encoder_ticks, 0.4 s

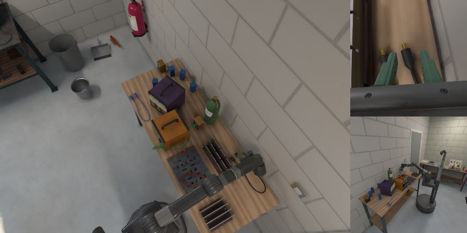R joints 12 74 23 45 81 -93, 828 -47 79, 20 67 -72, 96 -27 2, 34. Torso joints 490. Base. Camera 142 -161 1793, 28 35 -90, 76 -65 -2
2180,2886,2311,2554,2975,990,34,490,0,0,2048

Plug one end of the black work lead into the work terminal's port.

2189,2930,2229,2564,3042,1002,34,490,0,0,2048
